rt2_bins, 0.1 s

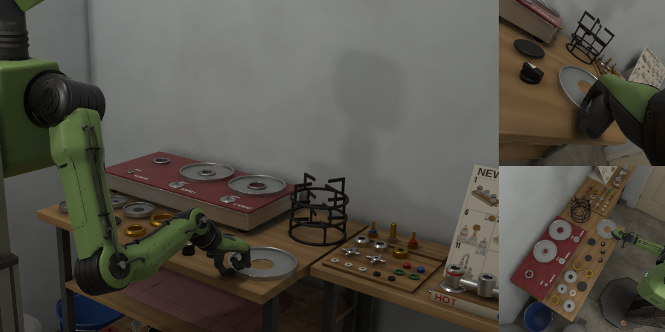R 428 -309 798, 18 -6 -98, 94 -29 19, 0, tips 18 38 106, 19 53 107, 7 44 71, -10 40 63. Base. Camera -723 -1276 1559, 74 60 -30, 63 -77 2

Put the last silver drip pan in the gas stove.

0 128 128 128 128 128 128 254 128 128 128 128 128 128 128 128 128 128 128 127 128 128 128
